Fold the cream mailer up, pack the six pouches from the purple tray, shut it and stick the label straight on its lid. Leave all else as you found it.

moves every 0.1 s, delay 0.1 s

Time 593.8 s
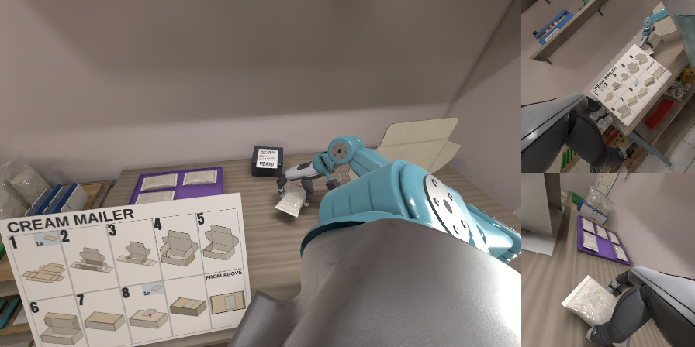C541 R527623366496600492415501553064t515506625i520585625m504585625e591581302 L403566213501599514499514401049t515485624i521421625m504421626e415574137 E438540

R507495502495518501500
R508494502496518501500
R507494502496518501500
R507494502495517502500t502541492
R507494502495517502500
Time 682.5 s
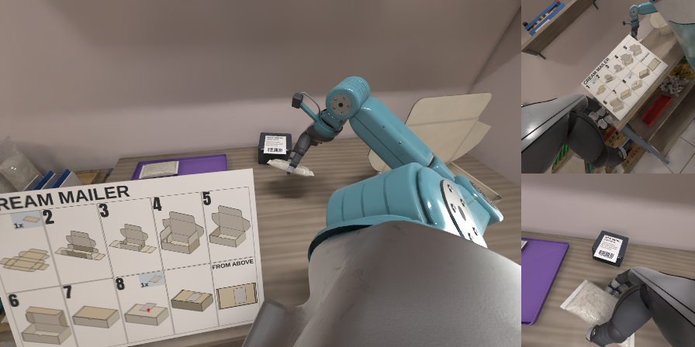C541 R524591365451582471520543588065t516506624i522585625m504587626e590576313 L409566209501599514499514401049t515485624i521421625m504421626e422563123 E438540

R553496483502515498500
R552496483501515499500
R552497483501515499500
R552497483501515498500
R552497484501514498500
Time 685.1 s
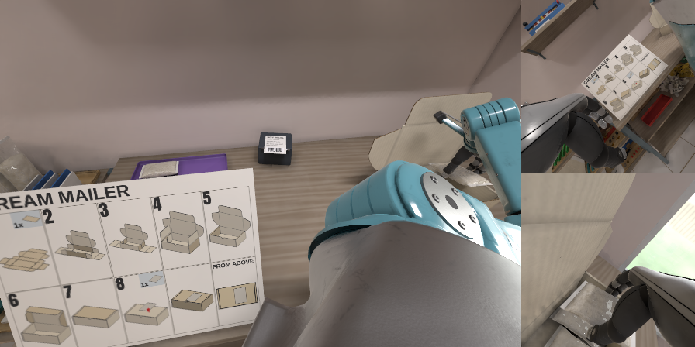C541 R636595363500599516598497518064t516507624i520585625m504587625e600573282 L409565209501599514499514401049t515485624i521421625m504421626e422562123 E438540

R506531508
R505536507
R501533505
R499527502
R500520501
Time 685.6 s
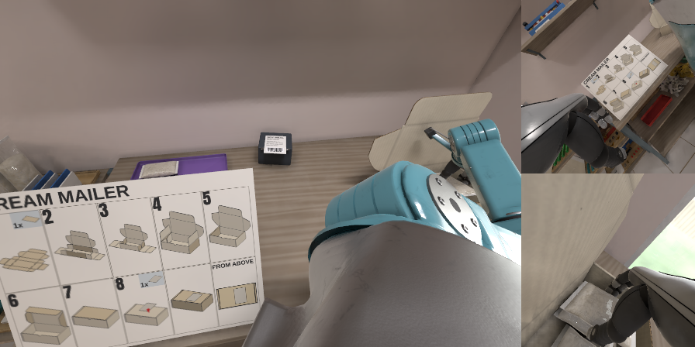C541 R638609366500599516598497518064t516507624i520585625m504587625e597578283 L409565209501599514499514401049t515485624i521421625m504421626e422562123 E438540

R500511500
hold
R500504500
hold
Rt500521498i500486499m500492499
Rt500507500i500495500m500497500
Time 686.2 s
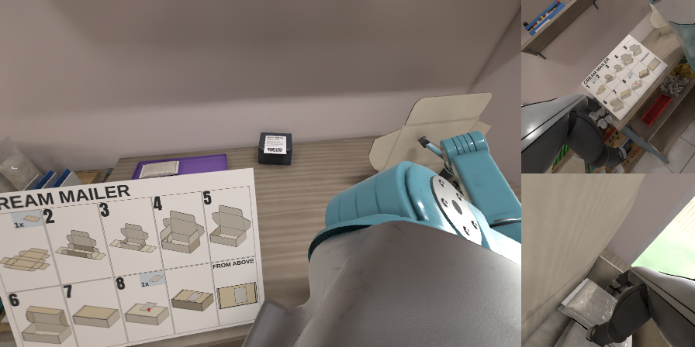C541 R638614366501599517598496518064t516507624i520585625m505587625e596581283 L409566209501599514499514401049t515485624i521421625m504421626e422562123 E438540

Rt500499500i500501500m500501500
Rt500499500i500501500m500501500
Rt500498500i500502500m500502500
Rt500497500i500503500m500503500
Rt500494500i500504500m500506500
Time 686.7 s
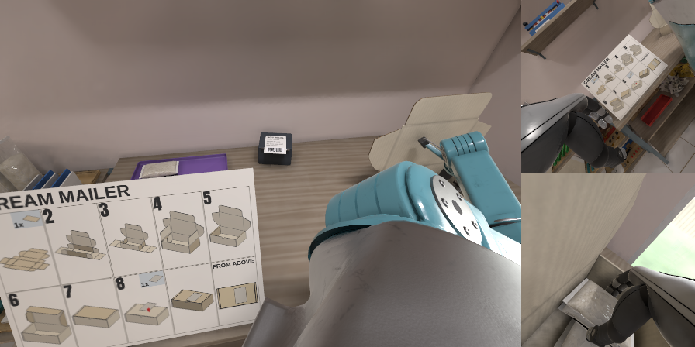C541 R638614366501599517598496518067t516506624i520587625m505588626e596581283 L409566209501599514499514401049t515485624i521421625m504421626e422562123 E438540

Rt500493500
Rt500493500m500506499
Rt500493500m500506499
hold
Rt500492499m500507499
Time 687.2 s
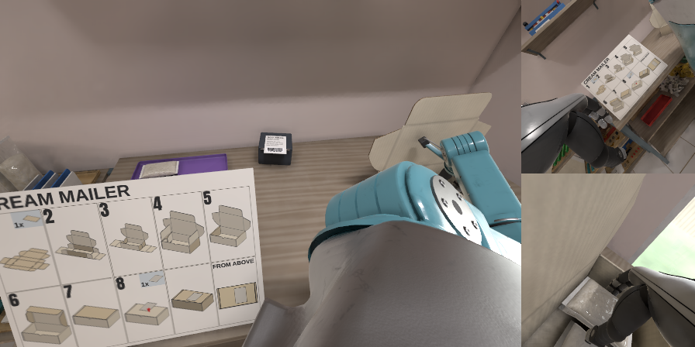C541 R638614366500599517598497518072t516504625i520591625m504590626e596581283 L409566209501599514499514401049t515485624i521421625m504421626e422562123 E438540

Rt500492499
hold
R501498500m501507499
R501483499t500491498
R499465497501500500500t500494499
R491457491503498502500t500503500i500501500m500501499e507487490
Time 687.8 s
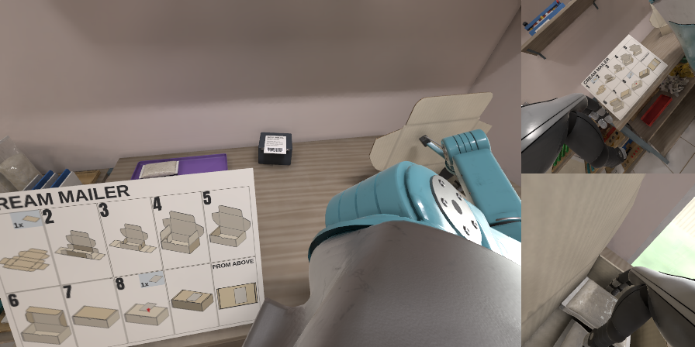C541 R638612366500599516598497518082t516496624i520591625m505596625e596580283 L409565209501599514499514401049t515485624i521421625m504421626e422562123 E438540

R482461486506496504500t500506501m499497500e504492482
R473474486506493507500m499495500
R465488488505489511500t499503500m499496501
R461495490505487513500t499502500
R461496490505486513500
